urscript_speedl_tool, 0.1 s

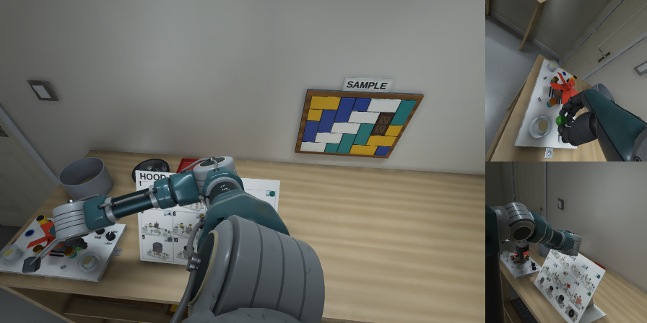R -467 631 328, -1 100 8, -91 -4 42, 11, tips 15 34 124, 25 63 126, 6 58 125, -10 42 56, -22 41 51. Base. Head -83 43. Camera 1629, 0 68 73, 100 0 0

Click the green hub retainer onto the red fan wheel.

speedl(in_tool([0.011, 0.223, -0.035, -0.08, 0.13, -0.55]), a=5)
rq_move(254)
set_thumb([0.010, 0.010, -0.010])
set_index([0.000, 0.000, 0.000])
set_middle([0.000, 0.000, 0.000])
set_ring([0.000, 0.000, 0.000])
set_little([0.000, 0.000, 0.000])
set_base([0.000, 0.000, 0.00])
set_head([0.00, 0.00])
